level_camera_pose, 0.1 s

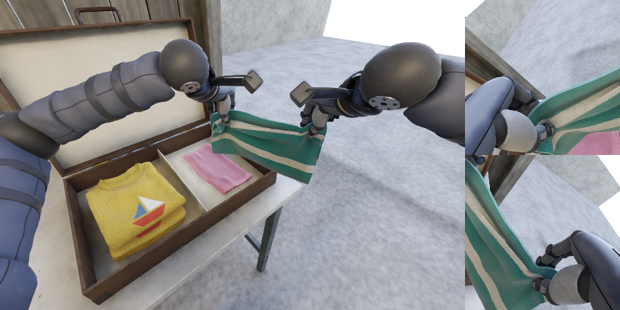R 179 248 374, 5 98 20, -7 -20 98, 1, tips 15 43 124, 24 59 125, 9 60 124, -10 43 56, -22 42 51. L -14 256 441, 7 98 20, -28 21 -94, 2, tips 18 -41 124, 19 -60 126, 2 -56 126, -13 -51 122, -28 -53 110. Base. Head 12 40. Camera 498, 0 64 76, 100 0 0
R545562344505598520493480598001t500500500i500500500m500500500r500500500l500500500 L496564360507598520472521406002t500500500i500500500m500500500r500500500l500500500 B500500500 E500500

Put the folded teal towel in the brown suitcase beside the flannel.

R541561347506598520499480598000t506539476i496480491m496484492 L494564368509598519464521409000t503462477i501524490m502513493 E499500
